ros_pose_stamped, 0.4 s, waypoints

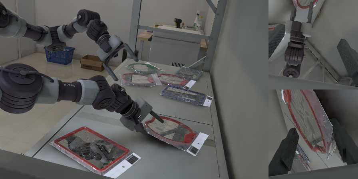R 717 253 38, 63 48 -61, -49 -37 -79, 60. L 552 360 212, 73 -47 -49, 61 12 79, 104. Camera 766 -591 517, -16 91 -37, 97 22 12
right_pose: {position: {x: 0.7168, y: 0.2526, z: 0.0382}, orientation: {x: -0.804, y: 0.399, z: -0.196, w: 0.396}}
right_gripper: {position: 0.0601}
left_pose: {position: {x: 0.5515, y: 0.3599, z: 0.2116}, orientation: {x: 0.650, y: 0.570, z: 0.138, w: 0.483}}
left_gripper: {position: 0.1040}

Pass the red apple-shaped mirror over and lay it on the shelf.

right_pose: {position: {x: 0.6812, y: 0.2247, z: 0.0585}, orientation: {x: -0.830, y: 0.411, z: -0.168, w: 0.338}}
right_gripper: {position: 0.0600}
left_pose: {position: {x: 0.5515, y: 0.3592, z: 0.2120}, orientation: {x: 0.650, y: 0.570, z: 0.138, w: 0.483}}
